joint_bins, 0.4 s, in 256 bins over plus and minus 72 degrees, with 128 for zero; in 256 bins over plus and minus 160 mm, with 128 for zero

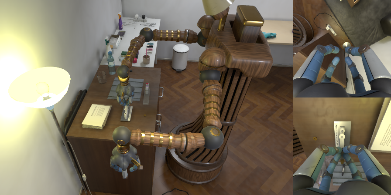R joints -1 94 -101 81 97 -79 124, 624 214 951, -2 1 -100, 74 -67 -2, 12, tips 0 -15 177, 16 1 177, 1 16 177, -15 -1 177. L joints 93 85 -81 87 84 -98 -87, 502 780 1016, 0 0 -100, -17 99 0, 33, tips 0 26 179, 26 0 179, 0 -26 178, -27 0 179. Torso joints 305. Base. Camera 311 1361 2062, 10 -74 -67, -99 -14 0

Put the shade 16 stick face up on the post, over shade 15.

128 127 128 128 126 129 127 0 128 128 128 128 128 128 128 128 128 128 128 128 128 127 127 128 127 129 128 43 128 128 128 128 128 128 128 128 128 128 128 128 132 128 128 128
